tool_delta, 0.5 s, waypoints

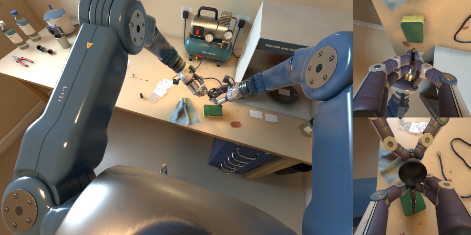R 167 562 434, -61 74 27, 37 -3 93, 1, tips 0 -8 145, 12 10 146, -12 10 146. L 122 529 452, 71 64 -28, 26 13 96, 7, tips 0 13 145, 12 -11 147, -12 -11 147. Camera 676, -1 86 51, 100 1 0

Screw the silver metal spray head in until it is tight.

R500500500500500500499t500531480i500471483m500473485 L500500500500500500493t500492497i500508498m500508498
